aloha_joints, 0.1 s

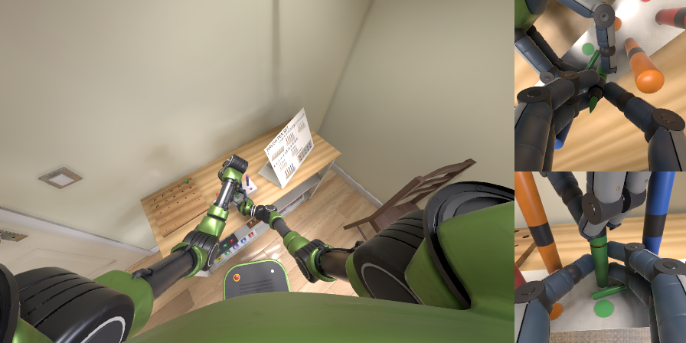R joints -19 3 53 113 -54 -37, 542 49 66, 88 46 -11, 46 -89 0, 7, tips 0 -12 144, 12 12 146, -12 12 146. L joints -25 17 79 -35 -97 -89, 548 54 113, -2 -10 -99, 35 93 -10, 3, tips 0 11 145, 12 -10 147, -12 -10 147. Torso joints 747. Base. Camera 103 -11 939, 53 -8 -84, -15 -99 0
[-0.441, 0.303, 1.381, -0.603, -1.695, -1.557, 0.02, 0.000, 0.011, 0.145, 0.012, -0.010, 0.147, -0.012, -0.010, 0.147, -0.339, 0.045, 0.921, 1.964, -0.938, -0.640, 0.06, 0.000, -0.012, 0.144, 0.012, 0.012, 0.146, -0.012, 0.012, 0.146, 0.747, 0.000, 0.000, 0.000]

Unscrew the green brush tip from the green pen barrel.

[-0.443, 0.302, 1.383, -0.603, -1.688, -1.571, 0.00, 0.000, 0.005, 0.143, 0.012, -0.004, 0.145, -0.012, -0.005, 0.145, -0.338, 0.046, 0.916, 1.965, -0.938, -0.639, 0.00, 0.000, 0.011, 0.131, 0.012, -0.007, 0.137, -0.012, -0.008, 0.136, 0.747, 0.000, 0.000, 0.000]
